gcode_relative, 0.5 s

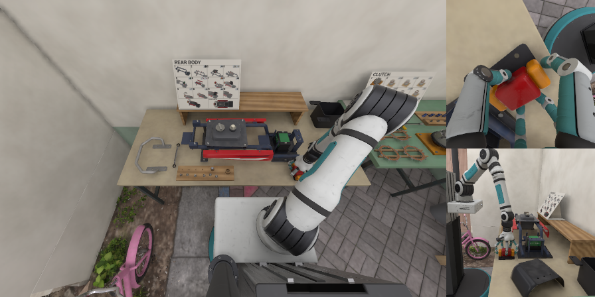R 408 -282 35, 0 0 -100, -3 100 0, 55, tips 0 -40 147, 63 -20 146, 20 27 147, -20 27 147, -63 -20 147. Base. Head 0 57. Camera 12 185 906, 54 0 -84, 0 -100 0

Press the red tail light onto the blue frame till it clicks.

G91 G1 X0.0 Y0.0 Z0.0 A0.0 B0.0 C0.0 S30.1
M100 (thumb) 0.0 30.2 -15.0
M100 (index) -45.0 14.3 -11.3
M100 (middle) -22.4 -31.9 -23.6
M100 (ring) 22.5 -31.8 -23.6
M100 (little) 44.2 14.2 -10.6
